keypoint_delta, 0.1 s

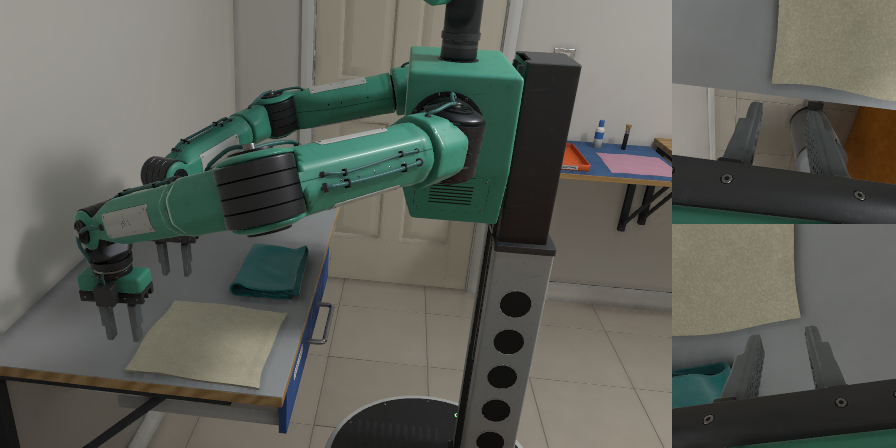R -310 633 1145, 5 100 -1, -99 5 12, 37. L -345 633 909, 6 100 -1, 99 -6 -14, 37. Base. Camera 1523, 2 41 91, 100 -4 0

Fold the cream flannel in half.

R499523497499499500499499499 L502522508501500500501501499 B500500500
